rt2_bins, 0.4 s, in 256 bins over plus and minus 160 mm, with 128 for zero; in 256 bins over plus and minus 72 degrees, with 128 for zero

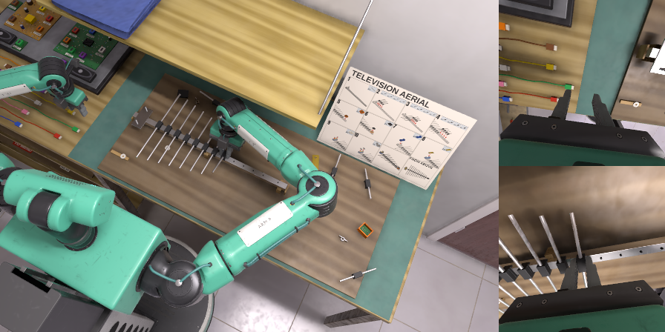R 524 -117 69, -24 0 -97, 0 -100 0, 15. L 413 383 122, 1 0 -100, 1 -100 0, 40. Base. Camera 8 -413 1343, 37 15 -92, 45 -89 4

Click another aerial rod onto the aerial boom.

0 125 128 126 128 106 128 255 128 128 128 128 128 128 162 128 128 128
